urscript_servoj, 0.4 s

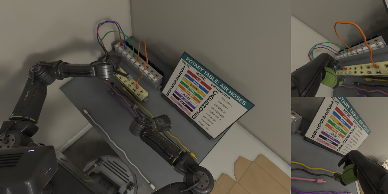R joints 88 35 -97 118 45 -105 109, 485 -159 124, 7 -13 -99, 86 -49 13, 13, tips 15 27 124, 15 66 125, 7 43 74, -10 40 66, -21 40 59. L joints 86 35 -75 100 43 -101 70, 580 192 214, 5 18 -98, -95 -31 -11, 13, tips 15 -27 124, 15 -67 125, 6 -43 74, -10 -40 66, -22 -39 59. Torso joints 456. Base. Camera 218 -224 1034, 35 23 -91, 57 -82 1
servoj([1.5368, 0.6106, -1.6893, 2.0639, 0.7822, -1.8300, 1.9055]) # right
rq_move(221) # right
set_thumb([0.015, 0.027, 0.124]) # right
set_index([0.015, 0.066, 0.125]) # right
set_middle([0.007, 0.043, 0.074]) # right
set_ring([-0.010, 0.040, 0.066]) # right
set_little([-0.021, 0.040, 0.059]) # right
servoj([1.4933, 0.6042, -1.3133, 1.7379, 0.7462, -1.7591, 1.2194]) # left
rq_move(220) # left
set_thumb([0.015, -0.027, 0.124]) # left
set_index([0.015, -0.067, 0.125]) # left
set_middle([0.006, -0.043, 0.074]) # left
set_ring([-0.010, -0.040, 0.066]) # left
set_little([-0.022, -0.039, 0.059]) # left
set_torso([0.456])
set_base([0.000, 0.000, 0.0000])

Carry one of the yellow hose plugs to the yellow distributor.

servoj([1.5343, 0.5982, -1.6908, 2.0322, 0.7827, -1.8165, 1.8922]) # right
servoj([1.4901, 0.6001, -1.3157, 1.7081, 0.7443, -1.7368, 1.2040]) # left
rq_move(219) # left
set_thumb([0.015, -0.026, 0.124]) # left
set_ring([-0.010, -0.040, 0.065]) # left
set_little([-0.021, -0.039, 0.059]) # left
set_base([-0.025, -0.013, -0.0004])
